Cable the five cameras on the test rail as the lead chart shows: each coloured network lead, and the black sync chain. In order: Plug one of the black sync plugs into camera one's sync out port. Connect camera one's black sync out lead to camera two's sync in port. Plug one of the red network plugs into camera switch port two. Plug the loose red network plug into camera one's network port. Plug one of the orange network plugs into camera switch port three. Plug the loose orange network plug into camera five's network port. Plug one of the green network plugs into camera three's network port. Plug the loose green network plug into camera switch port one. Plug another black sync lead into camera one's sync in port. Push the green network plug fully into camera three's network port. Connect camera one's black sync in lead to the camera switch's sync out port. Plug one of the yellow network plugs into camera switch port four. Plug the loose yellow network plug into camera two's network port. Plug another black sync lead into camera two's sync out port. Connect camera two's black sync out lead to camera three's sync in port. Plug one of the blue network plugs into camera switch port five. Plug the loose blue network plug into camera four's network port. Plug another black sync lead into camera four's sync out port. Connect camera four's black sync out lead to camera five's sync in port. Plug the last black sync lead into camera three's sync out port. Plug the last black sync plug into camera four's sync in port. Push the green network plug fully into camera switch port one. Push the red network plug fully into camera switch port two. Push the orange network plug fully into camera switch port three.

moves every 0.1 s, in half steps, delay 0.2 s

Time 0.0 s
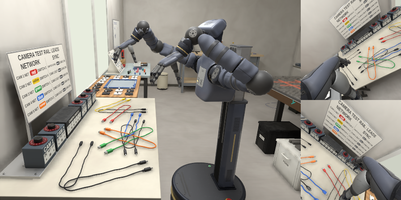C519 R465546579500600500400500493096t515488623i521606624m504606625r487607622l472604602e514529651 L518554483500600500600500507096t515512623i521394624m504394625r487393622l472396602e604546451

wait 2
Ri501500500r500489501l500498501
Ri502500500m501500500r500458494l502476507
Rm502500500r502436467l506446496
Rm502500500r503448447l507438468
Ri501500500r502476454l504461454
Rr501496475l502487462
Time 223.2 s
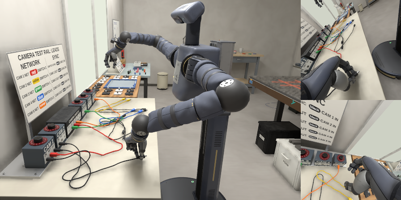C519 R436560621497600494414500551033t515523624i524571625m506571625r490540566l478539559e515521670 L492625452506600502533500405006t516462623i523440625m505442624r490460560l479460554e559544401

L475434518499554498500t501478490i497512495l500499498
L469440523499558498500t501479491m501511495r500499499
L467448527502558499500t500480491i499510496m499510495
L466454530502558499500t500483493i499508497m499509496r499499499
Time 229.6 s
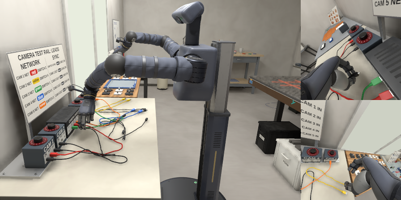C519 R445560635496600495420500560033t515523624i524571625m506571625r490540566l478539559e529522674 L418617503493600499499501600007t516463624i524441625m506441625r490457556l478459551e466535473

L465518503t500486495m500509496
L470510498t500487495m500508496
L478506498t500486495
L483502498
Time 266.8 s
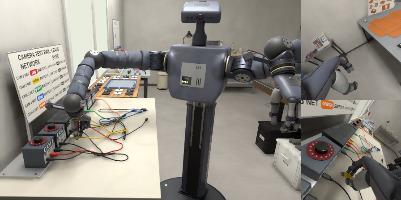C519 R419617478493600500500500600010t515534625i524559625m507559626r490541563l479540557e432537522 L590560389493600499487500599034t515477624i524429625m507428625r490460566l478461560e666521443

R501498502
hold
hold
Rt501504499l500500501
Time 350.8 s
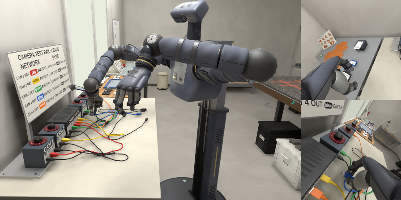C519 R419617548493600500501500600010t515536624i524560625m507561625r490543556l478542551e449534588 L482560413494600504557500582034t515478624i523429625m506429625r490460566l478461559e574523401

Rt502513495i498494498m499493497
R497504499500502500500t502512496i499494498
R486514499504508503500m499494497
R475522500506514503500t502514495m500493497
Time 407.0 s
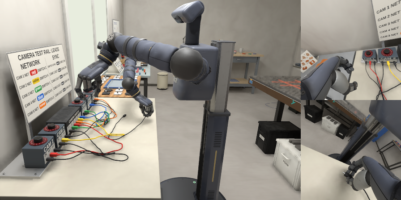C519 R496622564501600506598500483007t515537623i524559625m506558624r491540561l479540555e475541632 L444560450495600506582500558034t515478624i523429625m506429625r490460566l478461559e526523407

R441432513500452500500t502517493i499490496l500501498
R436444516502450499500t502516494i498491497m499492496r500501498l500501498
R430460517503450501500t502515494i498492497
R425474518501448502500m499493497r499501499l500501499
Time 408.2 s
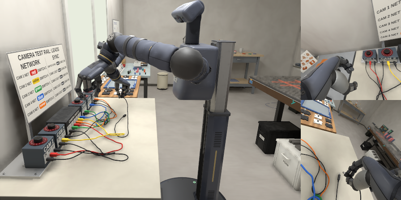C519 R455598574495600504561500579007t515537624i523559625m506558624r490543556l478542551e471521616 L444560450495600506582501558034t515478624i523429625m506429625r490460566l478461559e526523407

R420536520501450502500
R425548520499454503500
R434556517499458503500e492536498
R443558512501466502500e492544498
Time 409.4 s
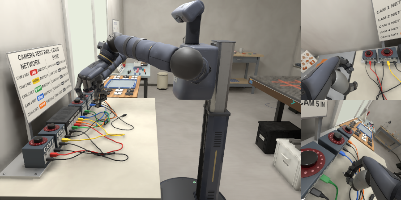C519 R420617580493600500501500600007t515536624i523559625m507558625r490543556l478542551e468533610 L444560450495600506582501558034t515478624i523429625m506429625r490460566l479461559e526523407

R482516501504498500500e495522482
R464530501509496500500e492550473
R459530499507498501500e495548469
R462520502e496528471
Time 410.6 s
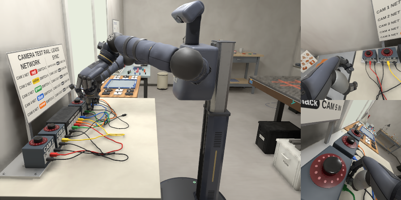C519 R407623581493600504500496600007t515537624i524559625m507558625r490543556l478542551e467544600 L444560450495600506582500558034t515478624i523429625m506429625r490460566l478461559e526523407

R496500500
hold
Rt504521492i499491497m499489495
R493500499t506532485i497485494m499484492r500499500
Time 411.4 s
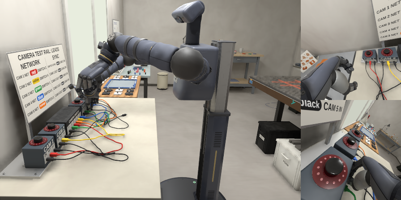C519 R406623581493600504500496600006t514537624i523558625m510558624r490543556l478542551e467545599 L444560450495600506582501558034t515478624i523429625m506429625r490460566l478461559e526523407

R479500495
R479502495499500503500
R479502495t507536481i497482492m496483491
R480502497
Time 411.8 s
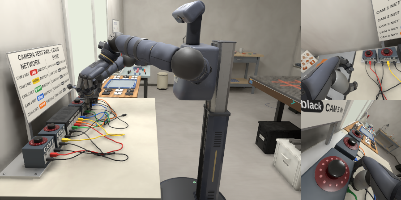C519 R405622581493600505501495600006t513537624i523557625m509558625r490543556l478542551e467546597 L445559450495600506582501558034t515478624i523429625m506429625r490460566l478461559e526523407

R480502497
hold
R482504496
hold
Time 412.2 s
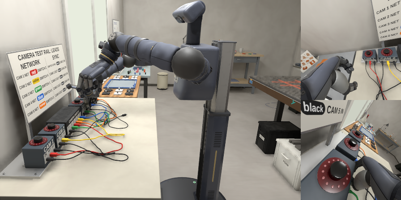C519 R404622581493600505502495600006t511537623i523557625m510558624r490543556l478542551e467547595 L445559450495600506582501558034t515478624i523429625m506429625r490460566l479461559e526523407

hold
R495502498t504519493i499491497m497491496
R505500502t501500500i500499500m500499500
R507496501500498500500t499499500i500501500m500501500
R506490499t499498500i500503500m501502500
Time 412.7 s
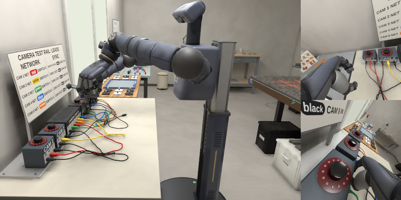C519 R404622581493600505502495600006t511537623i523558625m509558625r490543556l478542551e467546596 L445559450495600506582501558034t515478624i523429625m506429625r490460566l478461559e526523407

R506476499t499497499i500503499m501503499
R508464502t501492500i500508500m500507500r500499502l500499501 L503498501
R520454503t502488500i500511500m499511500r500498506l500500503
R537448501500504500500t503490501m497509501r500499504l500499504
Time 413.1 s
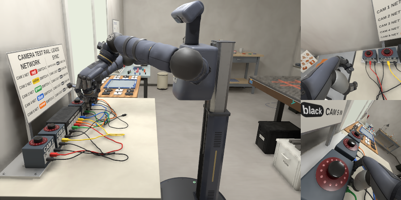C519 R405620580493600505501495600012t511534624i523561625m510561625r490543556l478542551e467543599 L444560450495600506581500558034t515478624i523429625m506429625r490460566l479461559e526523407

R554452498500516500500m498504500r500497504 L500500500
R564464497499530498500t502498500i500501500m498501500r500498504l501498505
R562478496499544498500r500499505
R554488498499556498500t501500500m499500500
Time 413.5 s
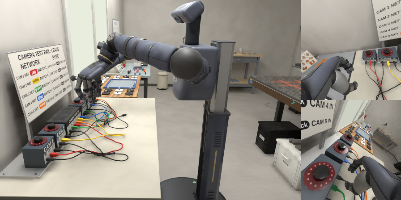C519 R412610581492600505506496600034t514523624i523571625m508571625r490541561l478541555e467535606 L444560450495600506582500558034t515478624i523429625m506429625r490460566l479461559e526523407

R546494498499562498500l500500502
R543496500499562498500e498510501
R543498500497562499500e498494501
R540498499498562501500e500496509
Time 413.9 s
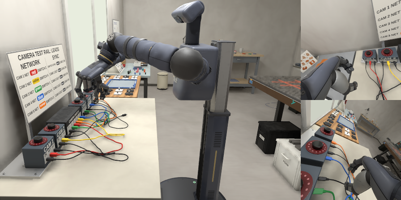C519 R424606580494600507542496590034t515522624i523571625m507571625r490540566l479539559e468535608 L444560450495600506582500558034t515478624i523429625m506429625r490460566l478461559e526523407

R538498500500562500500e503494514
R538502500499562498500e505488518
R536502499498562501500
R536502499498562501500
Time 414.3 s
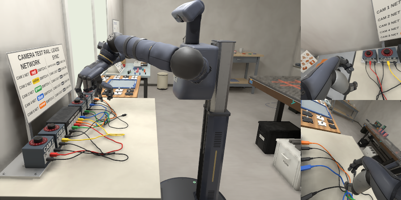C519 R433606580497600508578497562034t515522624i523571625m507571625r490540566l478539560e468534610 L444560450495600506582501558034t515478624i523429625m506429625r490460566l478461559e526522407

R538504500498562501500
R538506500498562501500
R537506501498562501500
R538508498498562501500
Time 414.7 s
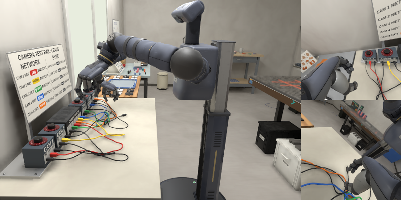C519 R441606580500600508598499521034t515522624i523571625m507571625r490540566l478539560e470533618 L444560450495600506582500558034t515478624i523429625m506429625r490460566l478461559e526523407

R538510500500562500500
R540512499500562500500
R541514501498560501500
R541518501498558501500
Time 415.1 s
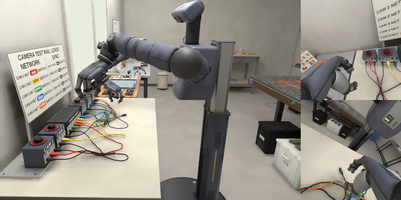C519 R449608579502600507597500475034t515522624i523571625m507571625r490540566l478539560e474534631 L444560450495600506582500558034t515478624i523429625m506429625r490460566l478461559e526523407

R534526500498554501500
R525532500500546500500
R513542500500528500500
R504548500500512500500
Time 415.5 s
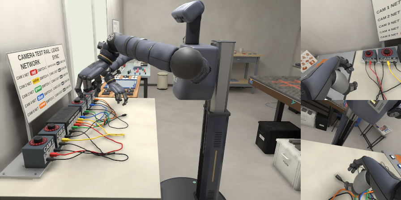C519 R458612579504600505577500436034t515522624i523571625m507571625r490540566l478539560e482535644 L444560450495600506582500558034t515478624i523429625m506429625r490460566l479461559e526523407

R500540500
R498528501
R500514500498500501500
hold
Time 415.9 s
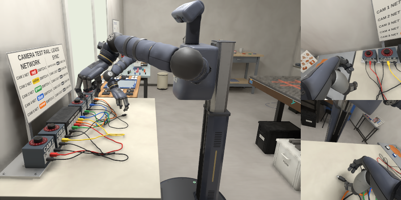C519 R459621579505600505568500426034t515522624i523571625m507571625r490540566l478539560e483540646 L444560450495600506582500558034t515478624i523429625m506429625r490460566l479461559e526523407

hold
hold
R502516504t500504500i500496500m500496500
R504534507i500495500m500495500
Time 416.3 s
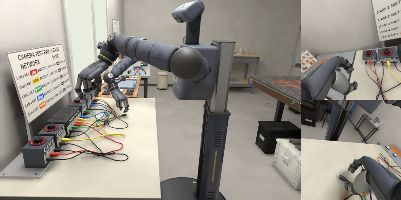C519 R459623579505600504568500426034t515522624i523571625m507571625r490540566l478539560e483541646 L444560450495600506582501558034t515478624i523429625m506429625r490460566l478461559e526523407

R506538506t500504500i500495500
R504532503t500504500i500497500m500497500
R500520500t501507499i500497499m500497499r500500499l501500499
R500512500t500502500i500499500m500499500r500499500l501500500
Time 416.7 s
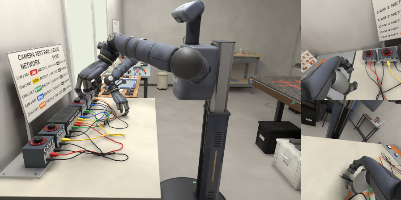C519 R460628580505600504568500426026t515526624i523567625m507567625r490540566l478539560e483544646 L444560450495600506582500558034t515478624i523429625m506429625r490460566l479461559e526523407

Rt500505499i500496499m500497499r500500499l500500499
R500502500t501512496i499493498m499494498r500500497l500500498
Rt501513496i499493498m499493498
Rt500495501i501503501m500503501r500500501l500500501
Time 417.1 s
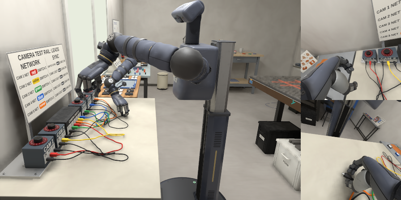C519 R460631580505600504568500426019t515531624i523564625m507564624r490540566l479539559e483545645 L444560450495600506582500558034t515478624i523429625m506429625r490460566l478461559e526523407

Rt499491503i501505502m500505503
Rt500500501i500501501m500501501
Rt502519494i499492497m500492497r500500499l500500499
Rt504534485i498482494m499484493r500500497l501500497
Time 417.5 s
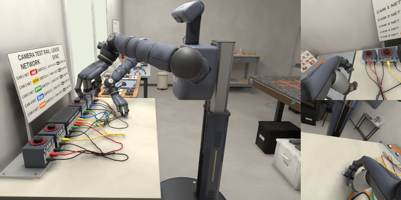C519 R460631580505600504568500426016t515532623i524563625m506562624r490540565l479539559e483545645 L444560450495600506582500558034t515478624i523429625m506429625r490460566l478461559e526523407

Rt504533483i498482493m499483492
R500494500t503530485r500500497l501501497
R500476500t502526487i497485494m501487494r500500497
R500454500500494500500t501519492i497488496m501490496l500500498
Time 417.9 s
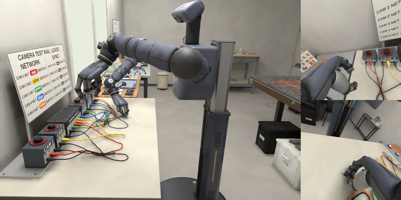C519 R460632580505600504568500426006t516539622i524560624m505559623r490540563l479539557e483546645 L444560450495600506582500558034t515478624i523429625m506429625r490460566l478461559e526523407

R500444500500476500500t501518492i497489496m501491496r500500497l500500498
R500444500500456500500t501517493l500500498
R494448501502444499500r500501497l500501498
R487454505502438499500t501520491i497488495m499489495l500501498
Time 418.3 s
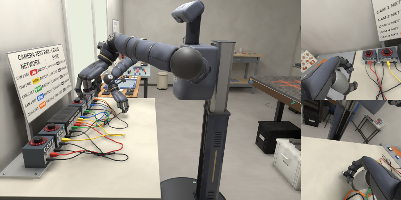C519 R460623580504600505573500432006t516539622i524560625m506559624r490540560l479540554e483541645 L444560450495600506582501558034t515478624i523429625m506429625r490460566l479461559e526523407

R477464508500436500500t502522490i497487495m499488495
R470472512500434500500t502523489m499488494r499501499l500501498
R467480515502434499500t502524489i498486495m500488494
R466484516502434499500r499501499
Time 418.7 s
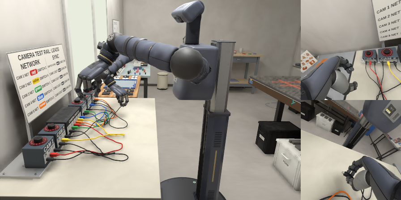C519 R457614581502600506595500470006t516539622i523560625m505559624r490541557l478541552e478537638 L444560450495600506582500558034t515478624i523429625m506429625r490460566l479461559e526523407

R466486516501436502500e482482458
R466488516501436502500
R466492516503434501500t501522490i497487495r500501499
R465494515502434499500
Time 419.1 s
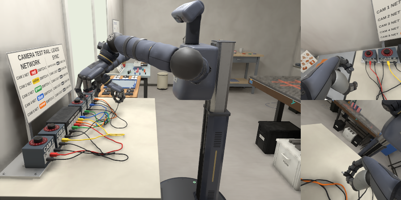C519 R450610585499600506598500519006t516539623i524560625m506559624r490542556l478542551e473534628 L444560450495600506582500558034t515478624i523429625m506429625r490460566l479461559e526523407

R463498515500434500500t501521491i498488495m500489495
R464502517500434500500
R464506517501434502500
R462508518501436502500
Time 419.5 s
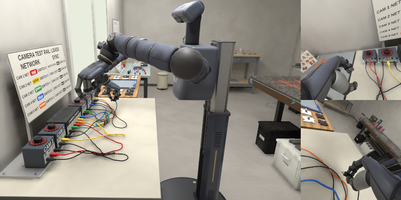C519 R442608588496600505578500563006t516538623i523560625m506559624r490542556l478542550e471532623 L444560450495600506582500558034t515478624i523429625m506429625r490460566l478461559e526523407

R459510517500436500500
R459514517500436500500e503488505
R461518516501442502500e503490505
R461520512501452502500
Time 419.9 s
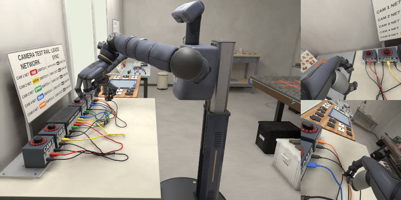C519 R433610592494600503539500592006t516538623i524559625m506559624r490543556l478542550e471530622 L444560450495600506582500558034t515478624i523429625m506429625r490460566l478461559e526523407

R463524507500466500500
R463524504498482501500
R469518501498492501500
R476508502t500516493i498491497m500491496r500501500
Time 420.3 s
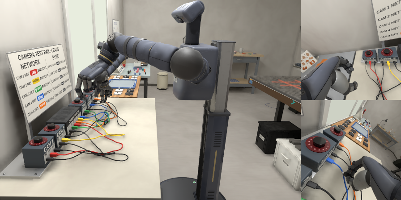C519 R425614594493600501504500600006t516538623i524559625m506559624r490543556l478542550e472530623 L444560450495600506582500558034t515478624i523429625m506429625r490460566l478461559e526523407

R487500500t500512496i498493498m500493497
hold
Rt500513495
hold
